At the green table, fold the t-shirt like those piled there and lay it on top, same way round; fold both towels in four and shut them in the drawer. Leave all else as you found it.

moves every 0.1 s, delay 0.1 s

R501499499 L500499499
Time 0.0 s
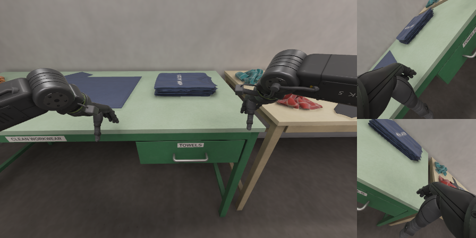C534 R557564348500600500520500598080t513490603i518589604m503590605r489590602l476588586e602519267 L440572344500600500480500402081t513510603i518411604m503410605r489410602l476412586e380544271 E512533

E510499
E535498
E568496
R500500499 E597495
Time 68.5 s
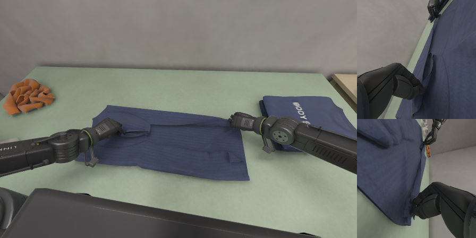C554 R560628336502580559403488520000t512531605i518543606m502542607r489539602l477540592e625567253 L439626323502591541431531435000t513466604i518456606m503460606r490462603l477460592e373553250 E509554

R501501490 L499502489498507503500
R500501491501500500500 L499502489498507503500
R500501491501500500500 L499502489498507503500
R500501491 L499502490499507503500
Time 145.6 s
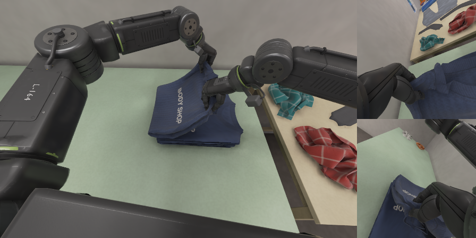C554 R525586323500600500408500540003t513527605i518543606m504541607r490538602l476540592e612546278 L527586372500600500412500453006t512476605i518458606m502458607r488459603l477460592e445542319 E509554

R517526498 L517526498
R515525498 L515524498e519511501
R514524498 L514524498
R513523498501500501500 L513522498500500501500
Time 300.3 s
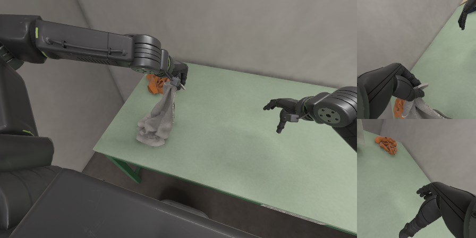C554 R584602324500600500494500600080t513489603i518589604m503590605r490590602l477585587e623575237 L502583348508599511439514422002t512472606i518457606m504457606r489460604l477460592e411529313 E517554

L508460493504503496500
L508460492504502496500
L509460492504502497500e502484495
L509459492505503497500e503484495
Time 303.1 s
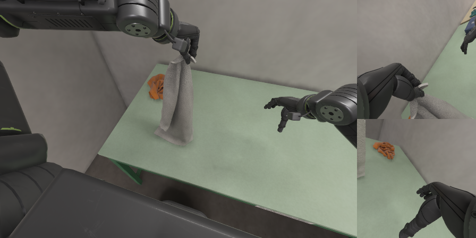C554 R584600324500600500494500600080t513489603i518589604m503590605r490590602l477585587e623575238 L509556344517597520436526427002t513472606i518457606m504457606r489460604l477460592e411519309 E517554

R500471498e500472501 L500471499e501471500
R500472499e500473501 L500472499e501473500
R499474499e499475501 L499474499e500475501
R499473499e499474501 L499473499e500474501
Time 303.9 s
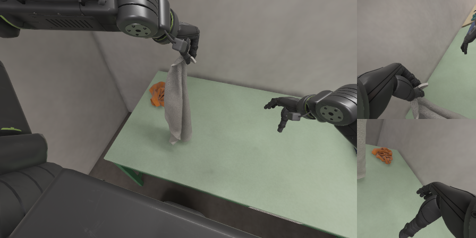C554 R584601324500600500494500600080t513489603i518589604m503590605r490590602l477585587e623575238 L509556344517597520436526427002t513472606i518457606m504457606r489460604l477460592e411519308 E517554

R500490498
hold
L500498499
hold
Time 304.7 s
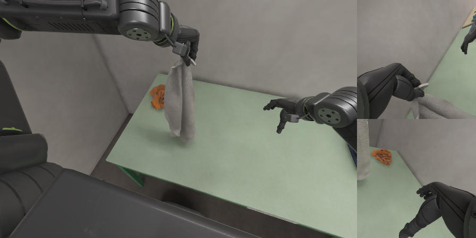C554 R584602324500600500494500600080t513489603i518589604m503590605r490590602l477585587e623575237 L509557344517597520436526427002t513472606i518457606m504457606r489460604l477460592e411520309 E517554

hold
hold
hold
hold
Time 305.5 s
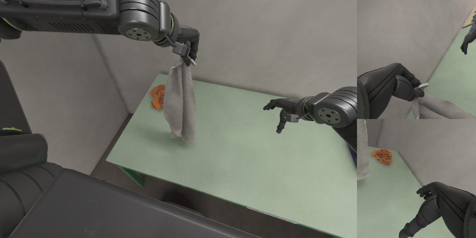C554 R584602324500600500494500600080t513489603i518589604m503590605r490590602l477585587e623575237 L509557344517597520436526427002t513472606i518457606m504457606r489460604l477460592e411520309 E517554

hold
hold
hold
hold
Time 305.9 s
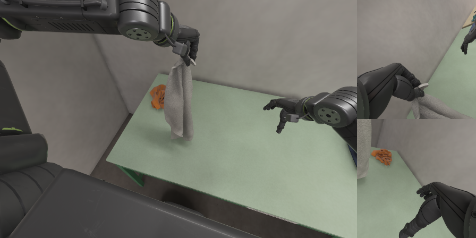C554 R584602324500600500494500600080t513489603i518589604m503590605r490590602l477585587e623575237 L509557344517597520436526427002t513472606i518457606m504457606r489460604l477460592e411520309 E517554

hold
hold
hold
hold
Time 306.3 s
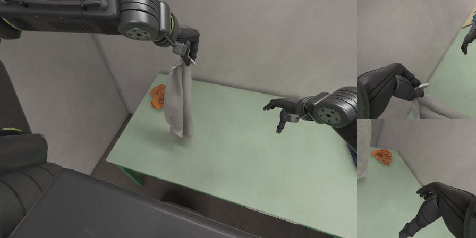C554 R584602324500600500494500600080t513489603i518589604m503590605r490590602l477585587e623575237 L509557344517597520436526427002t513472606i518457606m504457606r489460604l477460592e411520309 E517554

hold
hold
hold
hold
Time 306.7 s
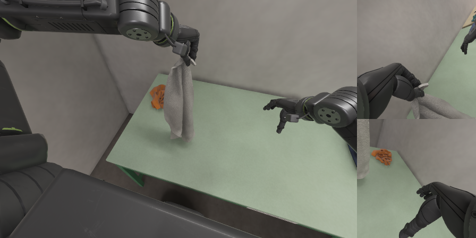C554 R584602324500600500494500600080t513489603i518589604m503590605r490590602l477585587e623575237 L509557344517597520436526427002t513472606i518457606m504457606r489460604l477460592e411520309 E517554

hold
hold
hold
hold
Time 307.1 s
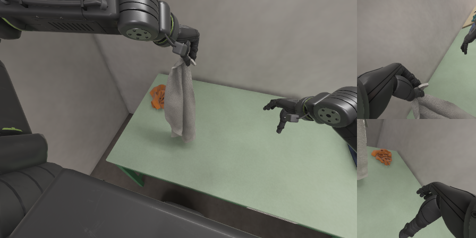C554 R584602324500600500494500600080t513489603i518589604m503590605r490590602l477585587e623575237 L509557344517597520436526427002t513472606i518457606m504457606r489460604l477460592e411520309 E517554

hold
hold
hold
hold
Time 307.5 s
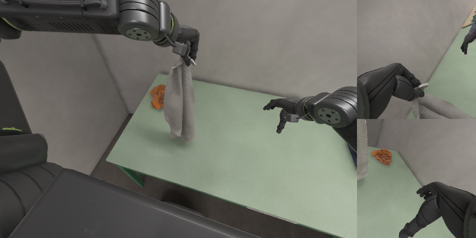C554 R584602324500600500494500600080t513489603i518589604m503590605r490590602l477585587e623575237 L509557344517597520436526427002t513472606i518457606m504457606r489460604l477460592e411520309 E517554

hold
hold
hold
hold
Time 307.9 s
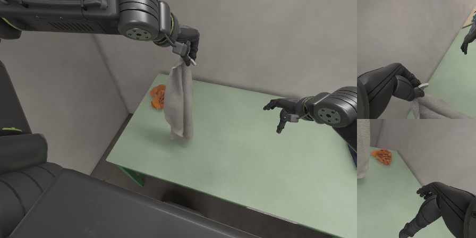C554 R584602324500600500494500600080t513489603i518589604m503590605r490590602l477585587e623575237 L509557344517597520436526427002t513472606i518457606m504457606r489460604l477460592e411520309 E517554

hold
hold
hold
hold
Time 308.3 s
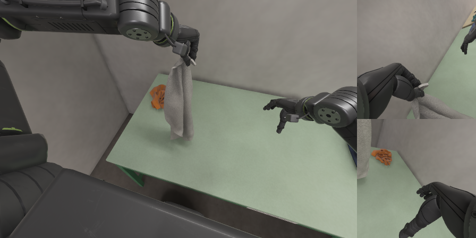C554 R584602324500600500494500600080t513489603i518589604m503590605r490590602l477585587e623575237 L509557344517597520436526427002t513472606i518457606m504457606r489460604l477460592e411520309 E517554

hold
hold
hold
R496502499502496501500 L499499498500505500500
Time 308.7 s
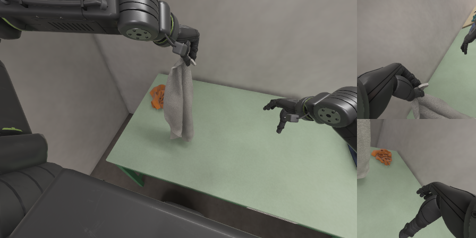C554 R584602324500600500494500600080t513489603i518589604m503590605r490590602l477585587e623575237 L509557344517597520436526427002t513472606i518457606m504457606r489460604l477460592e411520309 E517554

R493505499504492501500 L498499498500510499500
R491508499506489502500 L498499498500515499500
R490509499507488502500 L498499497500516499500
R490509499507488502500 L498499497500517500500
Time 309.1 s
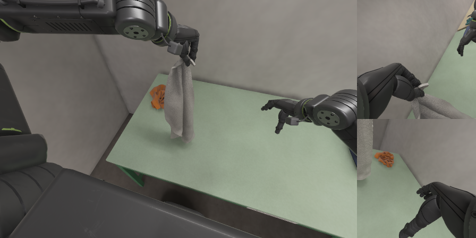C554 R583603324499600503487497599080t513489603i518589604m503590605r490590602l477585587e623576236 L509557344518597518431526433002t513471606i518457606m504457606r489460604l477460592e409521308 E517554

R490509499507488502500 L498499497500517500500
R490509498507487502500 L498499497500517500500
R490509498507487502500 L498499498500517499500
R490509499507487502500 L499499497500517499500
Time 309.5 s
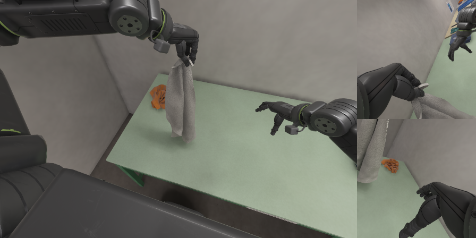C554 R580606325496599510474489596080t513489603i518589604m503590605r490590602l477585587e623577233 L508557343521597514419526447002t513471606i518457606m504457606r489460604l477460592e407524308 E517554

R490509499507488502500 L499499497500517499500
R490508499507488502500 L498499497500517500500
R490508499507487502500 L498499497500517500500e500507503
R490508499507487502500 L499499496500517500500
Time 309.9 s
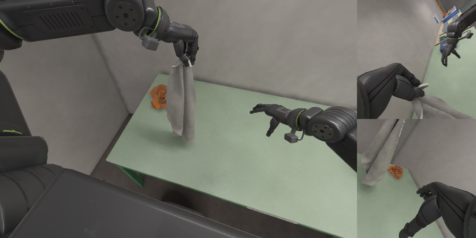C554 R577609325492598516462482591080t513489603i518589604m503590605r490590602l477585587e623578230 L508557343524597510411526462002t513471606i518457606m504457606r489460604l477460592e405527308 E517554

R490507499507487503500 L499499496500517500500
R491507499506488503500 L499499496500518500500
R491508499505488504500 L498499497500518500500
R491508499505488505500 L498499497500518499500
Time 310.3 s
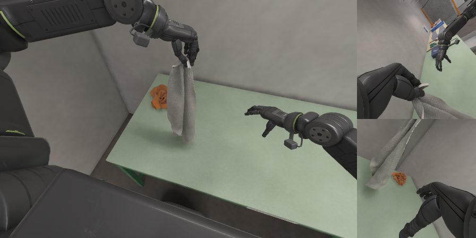C554 R574612325487597522450474583080t513489603i518589604m503590605r490590602l477585587e623579229 L508558342525597505406526479002t514471606i518456606m504457606r489460604l477460592e406530309 E517554

R491507499505488505500 L498500497500517500500
R491507499505488505500 L499500496500517500500
R491507499505488505500 L499499496500517500500
R491507499505488505500 L499499496500518500500
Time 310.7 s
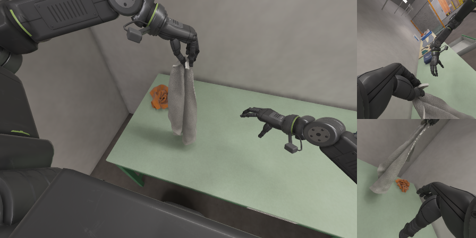C554 R571615325479595525441468574080t513489603i518589604m503590605r490590602l477585587e622580229 L508558341526597500403526497002t514471606i518456606m504457606r489460603l477460592e407533311 E517554

R491506499505488505500 L499499496500518500500
R491506499505488505500 L499499496500518500500e511504508
R491506499505487505500 L498499496500517500500e512502508
R492506499505487505500 L498499496500517500500
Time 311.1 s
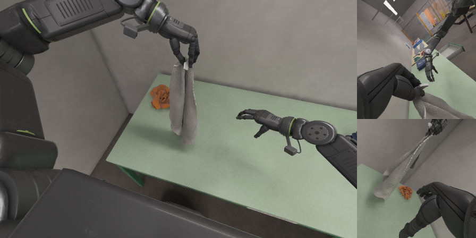C554 R568617325470592526434461564080t513489603i518589604m503590605r490590602l477585587e621584230 L507557340525597495405526516002t514471606i518456606m504457606r489460603l477460592e410535314 E517554

R491506499505488505500 L498499495500517500500
R491506499506488505500 L499499495500518500500
R491505499505489505500 L499499495500517500500
R494504499504491504500 L499499497500512500500
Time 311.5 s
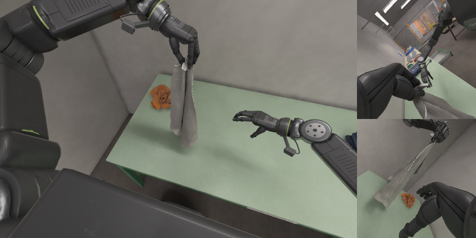C554 R565619325462589526428454552080t513489603i518589604m503590605r490590602l477585587e618589232 L507557339524597491409526533002t514471606i518456606m504457606r489461603l477460592e414536316 E517554

R497502499502495502500 L499500498500507500500
hold
L499499498
hold
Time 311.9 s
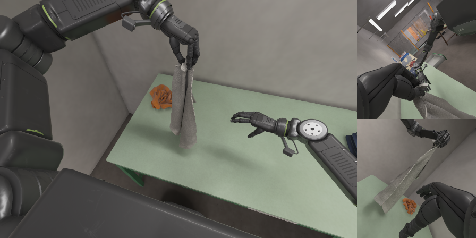C554 R563620325457586526426450545080t513489603i518589604m503590605r490590602l477585587e616591233 L507558338523597488413526543002t515471606i518456606m504457606r489461603l477460592e416537318 E517554

R499499499
hold
hold
hold
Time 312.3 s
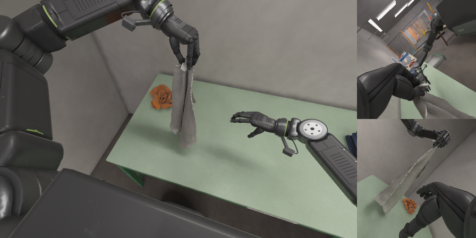C554 R563620325457586526426450545080t513489603i518589604m503590605r490590602l477585587e616591233 L507557338523597488413526543002t515471606i518456606m504457606r489461603l477460592e416537318 E517554

hold
hold
hold
hold
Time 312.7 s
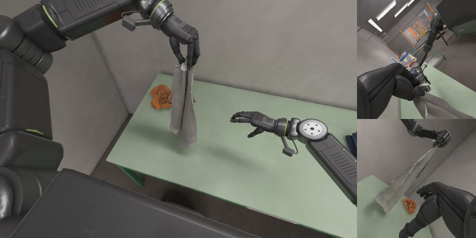C554 R563620325457586526426450545080t513489603i518589604m503590605r490590602l477585587e616591233 L507557338523597488413526543002t515471606i518456606m504457606r489461603l477460592e416537318 E517554

hold
hold
hold
hold
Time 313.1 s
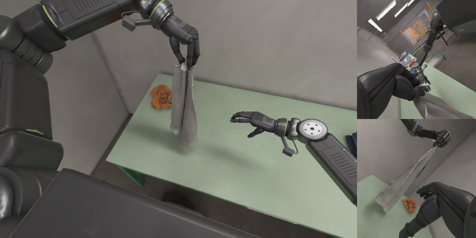C554 R563620325457586526426450545080t513489603i518589604m503590605r490590602l477585587e616591233 L507557338523597488413526543002t515471606i518456606m504457606r489461603l477460592e416537318 E517554

hold
hold
hold
hold
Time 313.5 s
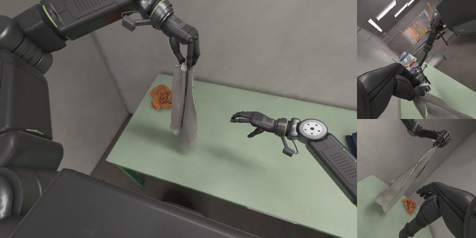C554 R563620325457586526426450545080t513489603i518589604m503590605r490590602l477585587e616591233 L507557338523597488413526543002t515471606i518456606m504457606r489461603l477460592e416537318 E517554

hold
hold
hold
hold
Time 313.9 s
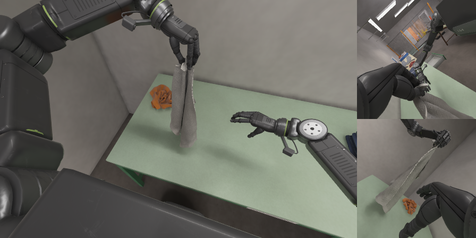C554 R563620325457586526426450545080t513489603i518589604m503590605r490590602l477585587e616591233 L507557338523597488413526543002t515471606i518456606m504457606r489461603l477460592e416537318 E517554

hold
hold
hold
hold
